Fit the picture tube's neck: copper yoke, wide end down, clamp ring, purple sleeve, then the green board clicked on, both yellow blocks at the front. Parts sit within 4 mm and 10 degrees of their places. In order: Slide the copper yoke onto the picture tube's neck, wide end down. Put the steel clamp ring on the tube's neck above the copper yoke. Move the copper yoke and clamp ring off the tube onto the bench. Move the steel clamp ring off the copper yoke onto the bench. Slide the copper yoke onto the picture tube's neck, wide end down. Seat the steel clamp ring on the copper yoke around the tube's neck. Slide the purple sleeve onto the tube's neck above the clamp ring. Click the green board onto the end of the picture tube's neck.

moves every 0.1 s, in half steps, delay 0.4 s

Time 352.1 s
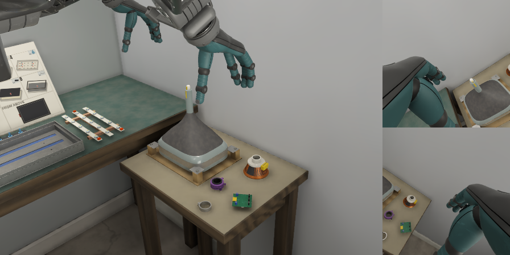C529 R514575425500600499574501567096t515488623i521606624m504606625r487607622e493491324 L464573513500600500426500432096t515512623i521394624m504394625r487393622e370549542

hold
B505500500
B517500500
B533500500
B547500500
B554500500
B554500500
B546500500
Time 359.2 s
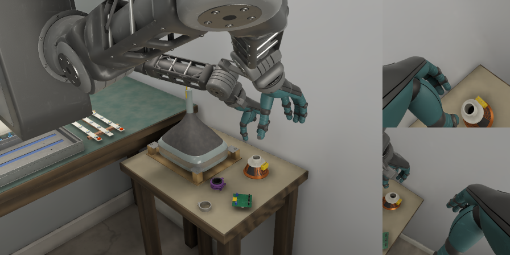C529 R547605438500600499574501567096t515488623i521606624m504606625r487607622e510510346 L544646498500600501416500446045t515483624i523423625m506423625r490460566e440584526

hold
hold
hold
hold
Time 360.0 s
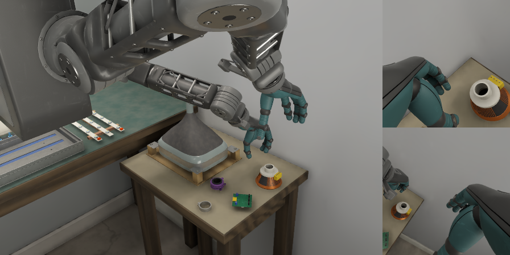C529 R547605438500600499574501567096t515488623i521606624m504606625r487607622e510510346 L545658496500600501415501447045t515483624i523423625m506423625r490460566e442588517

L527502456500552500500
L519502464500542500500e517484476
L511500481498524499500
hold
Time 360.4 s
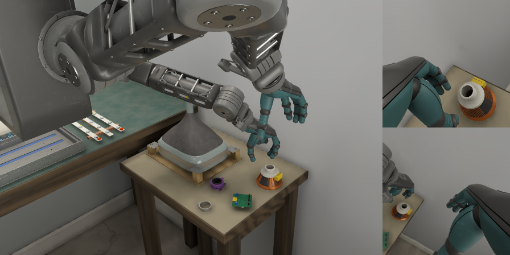C529 R547605438500600499574501567096t515488623i521606624m504606625r487607622e510510346 L549659489500600500403500474045t515483624i523423625m506423625r490460566e443588516

hold
hold
hold
hold
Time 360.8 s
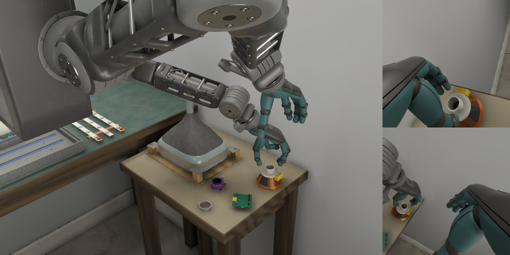C529 R547605438500600499574501567096t515488623i521606624m504606625r487607622e510510346 L553659483500600500400500499045t515483624i523423625m506423625r490460566e446585511

L501510496t500495500i500504500m500505500
L502520494502502501500
L501522492t500495500i500504500m500505500
L501518496t500496500i500504500m500505500
L500510500m500505500
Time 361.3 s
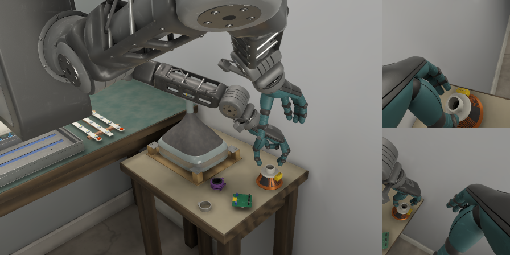C529 R547605438500600499574501567096t515488623i521606624m504606625r487607622e510510346 L553659483500600500400500499045t515483624i523423625m506423625r490460566e446585511

Lt500497500i500503500m500505500
Lt500497500i500504500m500505500
Lt500497500m500505500
Lt500497500i500503500m500502500
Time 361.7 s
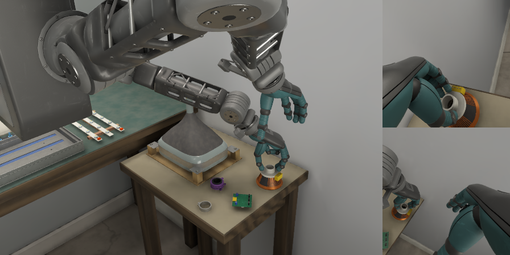C529 R547605438500600499574501567096t515488623i521606624m504606625r487607622e510510346 L553664482499600501400499500032t515477624i523429625m506430625r490460566e447586507

Lt500499500i500503500m500499500
Lt500501500i500503500
Li500501501
Lt500492498i500502499m500505498
Lt501485496i499505498m500508497r500500497
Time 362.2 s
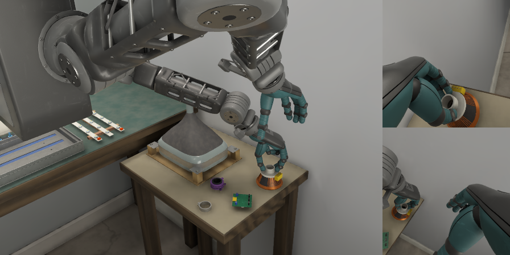C529 R547605438500600499574501567096t515488623i521606624m504606625r487607622e510510346 L553664482500600501400500500025t515474624i523434625m506434626r490460566e447586507

Lt501489497i500504498m500506498
Lt501489498i499505499m500506498r500500497
Lt501487497i499506499m500507498r500500497
hold
Lt501485496i499507498m500508497r500500497
Lm500509497r500499497
L500488500t501484496
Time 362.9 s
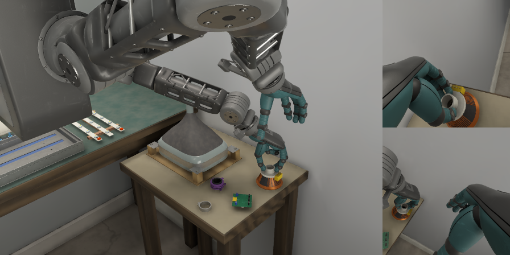C529 R547605438500600499574501567096t515488623i521606624m504606625r487607622e510510346 L553664482499600501400499500022t515472624i524435625m506435625r490460563e447586507

L500470500500502500500r500499498
L497442503500512500500t502483495i499508498m499509496r500499498
L493418508500524500500t502481494i499509498m499511496
L481404517498538499500t502480493i499509497r500499499
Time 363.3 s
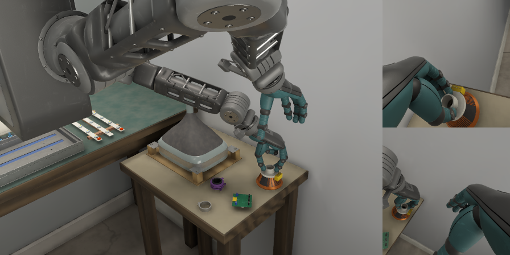C529 R547605438500600499574501567096t515488623i521606624m504606625r487607622e510510346 L553664482500600501400500500022t515472624i523435625m506435625r490460560e447586507

L470398523498548499500r500499499e480466589
L457400531500552500500e477454592
L448404536499552502500e472446588
L443412541499552502500e467456578
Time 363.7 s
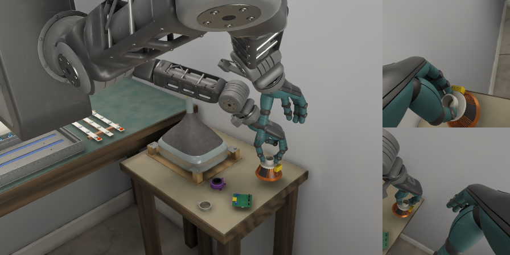C529 R547605438500600499574501567096t515488623i521606624m504606625r487607622e510510346 L552653483500600501400500508021t516471624i523435625m506436625r490458557e445584516

L439414544499554502500e463468565
L437416545499554502500t500481494m500511495e462474556
L437416545497552501500e465474549
L438416548497552501500
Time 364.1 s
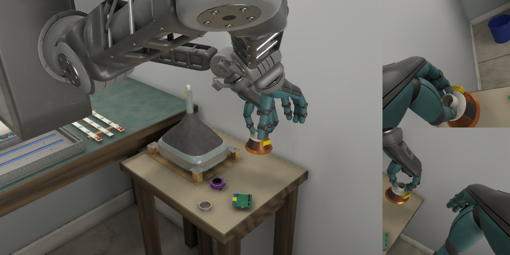C529 R547605438500600499574501567096t515488623i521606624m504606625r487607622e510510346 L544632489500600501410500543020t517471624i524435625m506436626r490457556e440575535

L436418547499554502500
L436420547499554502500
L433424550499552502500
L424440555499552502500
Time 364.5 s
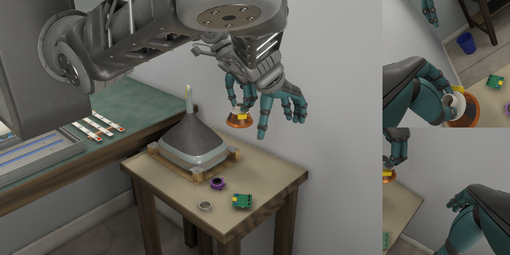C529 R547605438500600499574501567096t515488623i521606624m504606625r487607622e510510346 L532617497500600501429499571020t517471624i524435625m506436626r490457556e432569548

L417458559499552502500e463482531
L419482558499548502500e462490529
L427498554499544502500e461500524
L443508541499528502500t499481494m500511495e468506518
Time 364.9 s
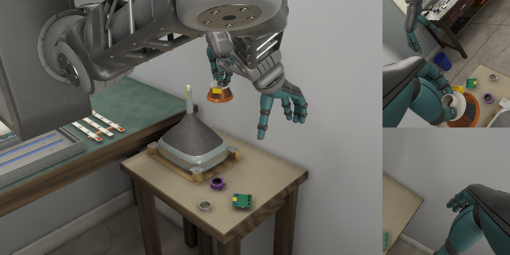C529 R547605438500600499574501567096t515488623i521606624m504606625r487607622e510510346 L516598508501600501465499594020t516471624i524435625m506436625r490457556e426564555

L463508527
L482506515
hold
hold
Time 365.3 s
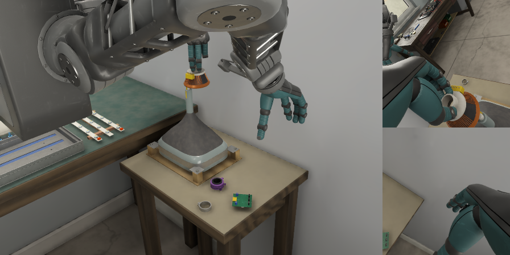C529 R547605438500600499574501567096t515488623i521606624m504606625r487607622e510510346 L499593520501600501500499600020t516471624i524435625m506436625r490457556e417562561

hold
L500508500500508500500
L499522502498514499500
L502542501498510499500
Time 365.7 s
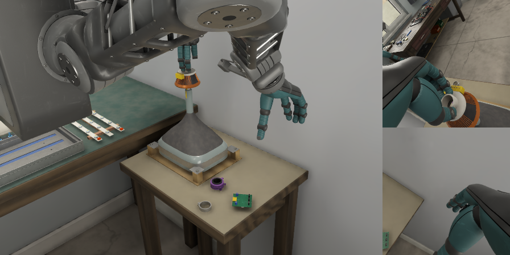C529 R547605438500600499574501567096t515488623i521606624m504606625r487607622e510510346 L494595523501600501505499600020t516471624i524435625m506436625r490457556e413563563

L502554501500504500500
L500558500
L500554500
L500560500501500498500e492520497
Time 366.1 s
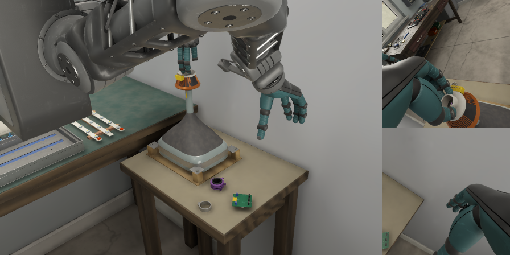C529 R547605438500600499574501567096t515488623i521606624m504606625r487607622e510510346 L494597524501600500510500600020t516471624i524435625m506436625r490457556e414564562

L500568500e493524495
L500572500e496526492
L500566500e499524491
L500548500e498518493
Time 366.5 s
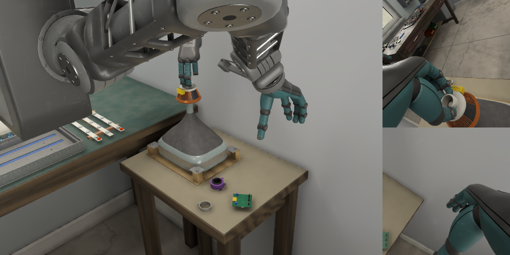C529 R547605438500600499574501567096t515488623i521606624m504606625r487607622e510510346 L494609524501600500512500599020t516471624i524436625m506436625r490457556e414570561

L500532500e499512496
L500514500
Li499507498
hold
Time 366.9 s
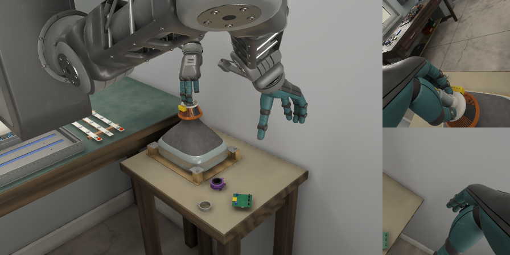C529 R547605438500600499574501567096t515488623i521606624m504606625r487607622e510510346 L494624524501600500512499599020t515471624i524436625m506436625r490457556e413575559

hold
Lt500490497i499503499m500506498
Lt500501500i499500500m500501500
L500496500t500502500i500498500m500498500
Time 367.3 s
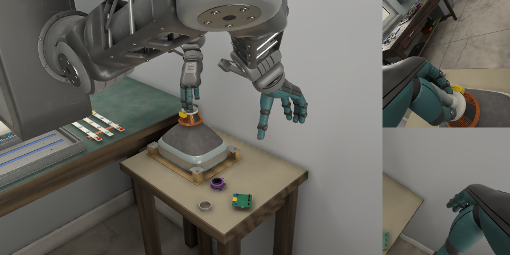C529 R547605438500600499574501567096t515488623i521606624m504606625r487607622e510510346 L494628524502600500511499599021t515472624i524436625m506436625r490457556e413576559

L503494499t500504500i500496500m500496500
L513486498t500509500i500489501m500488500r500501502
L529480496t500512500i500487501m500487500r500501505
L556486486t500509500i500491500r500501505
L574500474t500504500r500501506
L562518442500496500500m500499500r500501505
L535534415500494500500r500501504
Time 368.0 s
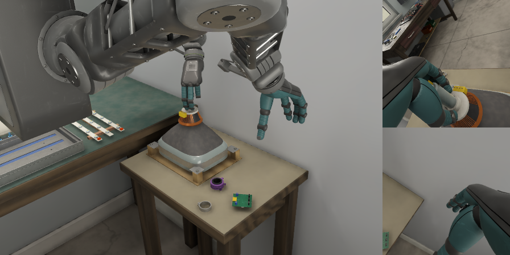C529 R547605438500600499574501567096t515488623i521606624m504606625r487607622e510510346 L496626523502600500512499599037t515479624i524427625m506427626r490458557e414576558

L509544401500494500500e516522474
L493544397500494500500r500500501
L488542400500494500500r500500501
L486544399500494500500
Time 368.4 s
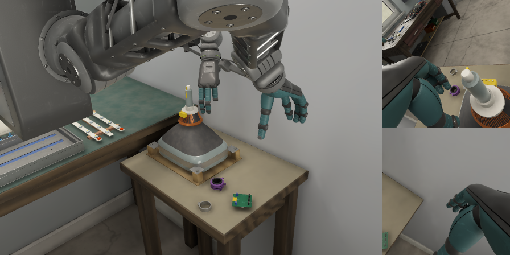C529 R547605438500600499574501567096t515488623i521606624m504606625r487607622e510510346 L509627515501600500510500600049t515485624i524421625m506421625r490459564e426575550

L485546396500494500500
L484544398500494500500
L485546401500494500500
L486548403498494499500e512526462
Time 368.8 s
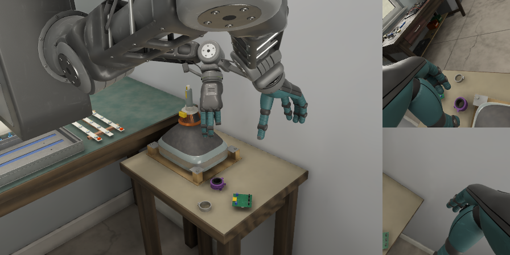C529 R547605438500600499574501567096t515488623i521606624m504606625r487607622e510510346 L508637493500600501506499600049t515485624i524421625m506421625r490460566e428581545

L488560410498494499500e511528459
L488572421500494500500e508532454
L491582443500496500500e502536454
L495582466500498500500e498532459
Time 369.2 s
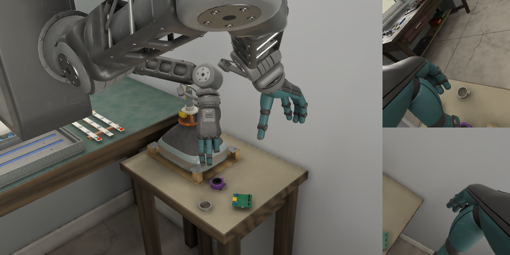C529 R547605438500600499574501567096t515488623i521606624m504606625r487607622e510510346 L505647472500600501501499600049t515485624i524421625m506421625r490460566e430588538

L498566487500498500500e496524471
L499546497
L500522500
hold
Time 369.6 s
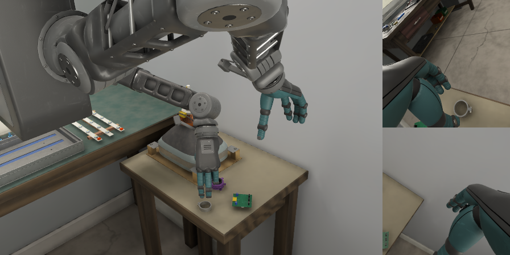C529 R547605438500600499574501567096t515488623i521606624m504606625r487607622e510510346 L503663457500600500498500600049t515485624i524421625m506421625r490460566e432594528

hold
hold
L499508502t500495500i500505500m500505500
L499516502
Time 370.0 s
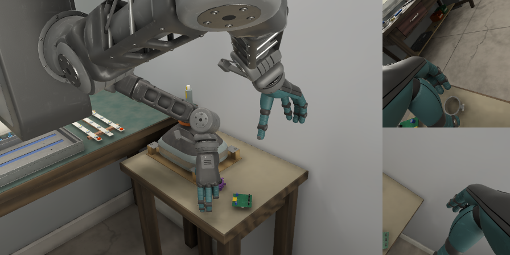C529 R547605438500600499574501567096t515488623i521606624m504606625r487607622e510510346 L503671456500600500497500600049t515485624i524421625m506421625r490460566e432598523

L500518500t500495500m500505500
L500514500501500498500t500496500i500504500m500505500
L500508500t500496500i500504500m500505500
Lt500496500i500504500m500505500
Lt500496500i500504500m500505500
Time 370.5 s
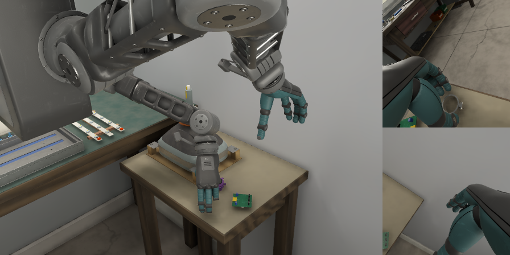C529 R547605438500600499574501567096t515488623i521606624m504606625r487607622e510510346 L503673456500600500497500600041t515481624i524426625m506425625r490460566e432599522

Lt500499500i500504500m500502500
Lt499501500i500504501m500500499
Lt499499499i500499500m500501499
Lt500490498i499502499m500505498r500500499
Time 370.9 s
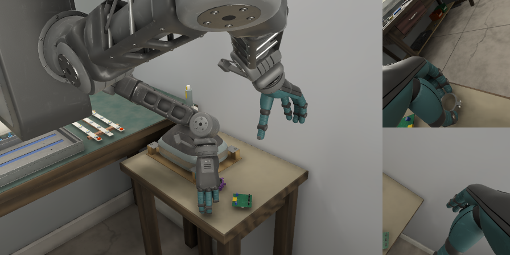C529 R547605438500600499574501567096t515488623i521606624m504606625r487607622e510510346 L503675456501600501497499600032t516477624i524430625m506431626r490460566e431599522

L500498500t502481496i499505498m500509498r500500497
L500494500t502477494i499510497m500511496
L500484500t502479494m500512496r500500497
L502470501500498500500r500500497
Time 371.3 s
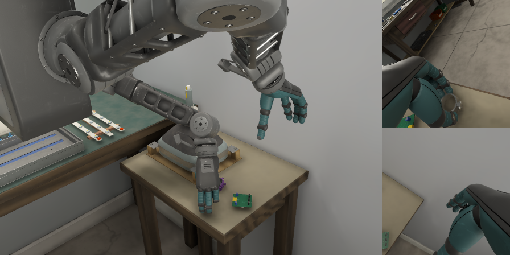C529 R547605438500600499574501567096t515488623i521606624m504606625r487607622e510510346 L503674456501600501497499600031t515478624i524432625m506431625r490460566e431599522

L501452504500484500500
L499438508500468500500r500500497
L496432516499454502500e475480561
L497432520499444502500r500499497e471478562
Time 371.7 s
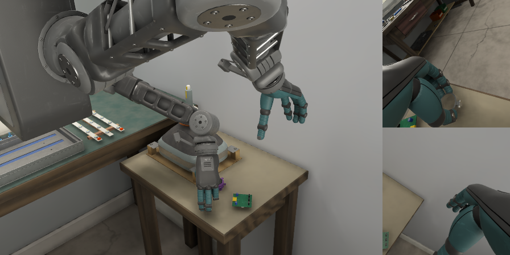C529 R547605438500600499574501567096t515488623i521606624m504606625r487607622e510510346 L503672456501600501497499600028t515475624i524433625m506432625r490460562e431599522

L497434526500440500500
L495436530498438499500
L495440537497438501500r500499498
L496444541499438502500
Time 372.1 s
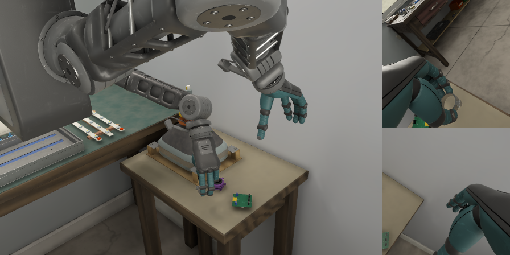C529 R547605438500600499574501567096t515488623i521606624m504606625r487607622e510510346 L503659458500600501471499596028t516475624i524433625m506432625r490460559e428596532

L496446545500438500500
L494448547500438500500
L493450549499438502500
L494452551499438502500
